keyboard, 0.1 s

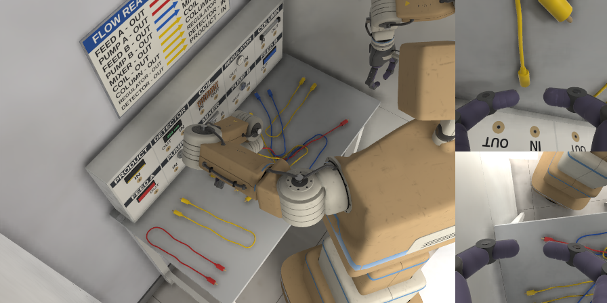R 365 1159 884, 14 98 -15, -73 0 -68, 22, tips 0 -20 130, 0 19 130. L -146 1349 693, -45 89 9, -18 1 -98, 23, tips 0 20 130, 0 -19 130. Base. Camera 1390, -7 86 50, 100 9 0

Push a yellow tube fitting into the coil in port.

L> a4 f8 w2 x5 thumb 0 -4 -2 index 0 5 -2
